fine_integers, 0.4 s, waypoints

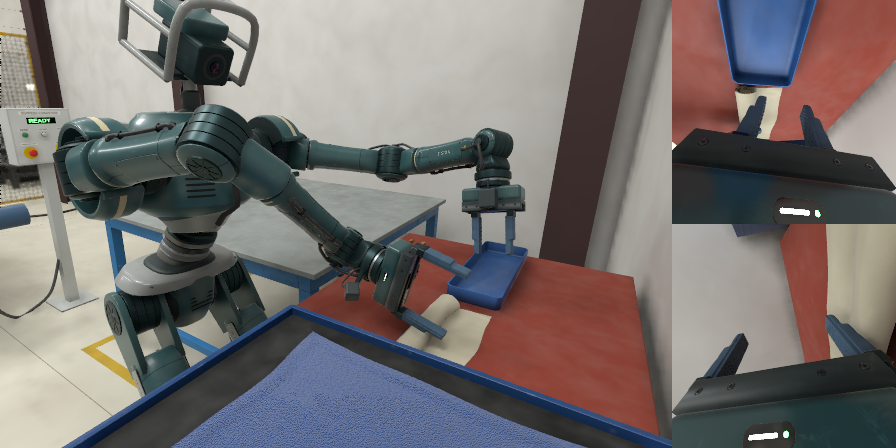R 617 41 948, 97 3 -23, -23 0 -97, 108. L 621 254 979, 22 -30 -93, 98 4 21, 48. Base. Camera 806 -518 1248, -57 77 -29, 80 60 2
61736,4136,94781,-13862,13631,-10644,10823,62060,25437,97944,19500,19614,-888,4847,0,0,0

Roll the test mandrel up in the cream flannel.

67817,4257,93697,-13908,13630,-10598,10951,62093,25395,97895,19480,19688,-929,4847,-46,-40,2
